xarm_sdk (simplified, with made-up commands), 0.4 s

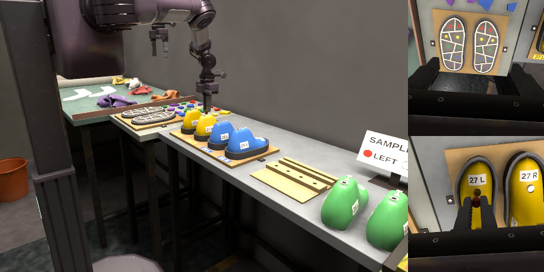R 549 56 106, 0 0 -100, 0 -100 0, 12. L 482 359 328, 0 0 -100, 0 -100 0, 110. Base. Camera -178 -926 430, 55 76 -35, 81 -59 0
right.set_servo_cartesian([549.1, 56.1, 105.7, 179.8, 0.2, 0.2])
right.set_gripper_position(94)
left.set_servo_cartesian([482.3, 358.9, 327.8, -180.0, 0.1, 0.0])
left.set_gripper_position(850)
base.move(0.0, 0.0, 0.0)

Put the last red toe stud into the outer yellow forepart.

right.set_servo_cartesian([547.8, 53.3, 104.8, 179.8, 0.2, 0.1])
right.set_gripper_position(1)
left.set_servo_cartesian([482.2, 359.1, 327.7, -180.0, 0.1, 0.0])
